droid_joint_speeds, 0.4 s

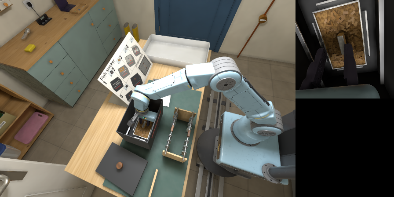R joints -2 41 16 79 -9 66 81, 642 179 95, 0 32 -95, 100 0 0, 32. Torso joints 461. Camera 464 389 785, 25 -45 -86, -94 -34 -9

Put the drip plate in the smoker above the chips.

[0.03, -0.19, -0.02, -0.35, -0.19, 0.68, -0.23, 0.56, 0.000]
